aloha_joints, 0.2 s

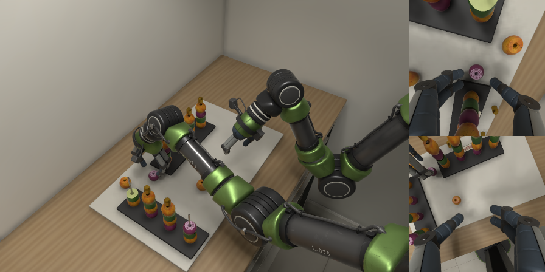R joints -12 15 137 22 -111 136, 503 -118 193, 31 -14 -94, -42 -91 0, 47, tips 0 -32 146, 12 31 147, -12 31 147. L joints -23 47 58 -15 -68 -156, 744 -29 69, 0 0 -100, 100 0 0, 46, tips 0 32 145, 12 -31 147, -12 -31 146. Torso joints 588. Base. Camera 300 519 900, 30 -63 -71, -90 -43 0
[-0.399, 0.820, 1.016, -0.268, -1.187, -2.729, 0.36, 0.000, 0.032, 0.145, 0.012, -0.031, 0.147, -0.012, -0.031, 0.146, -0.217, 0.270, 2.389, 0.388, -1.940, 2.373, 0.37, 0.000, -0.032, 0.146, 0.012, 0.031, 0.147, -0.012, 0.031, 0.147, 0.588, 0.000, 0.000, 0.000]

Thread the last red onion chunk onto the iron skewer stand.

[-0.398, 0.809, 0.977, -0.273, -1.140, -2.716, 0.30, 0.000, 0.027, 0.145, 0.012, -0.026, 0.147, -0.012, -0.027, 0.146, -0.217, 0.270, 2.388, 0.389, -1.940, 2.373, 0.38, 0.000, -0.033, 0.146, 0.012, 0.032, 0.147, -0.012, 0.032, 0.147, 0.588, 0.000, 0.000, 0.000]
